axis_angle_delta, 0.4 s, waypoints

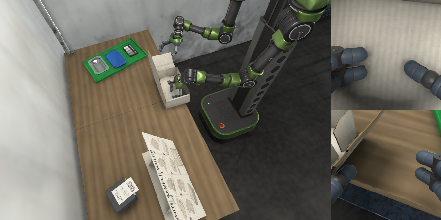R 534 -274 94, 83 32 -46, 40 -91 10, 72, tips 0 -45 146, 12 44 146, -12 44 147. L 597 31 8, 43 7 -90, 1 -100 -7, 39, tips 0 28 129, 12 -28 131, -12 -28 131. Base. Camera 856 775 1114, -13 -50 -86, -94 34 -5

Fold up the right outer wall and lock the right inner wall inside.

right position: 0.6 4.9 2.6; rotation: 0.48 0.73 -0.48 19.9; gripper: 7.2; thumb: 0.0 0.1 0.0; index: 0.0 0.0 0.0; middle: 0.0 0.0 0.0
left position: -0.1 0.1 -1.2; rotation: 0.90 0.43 0.00 1.3; gripper: 5.0; thumb: 0.0 1.0 0.4; index: 0.0 0.0 0.0; middle: 0.0 -0.1 0.0
base: 0.0 0.0 0.0
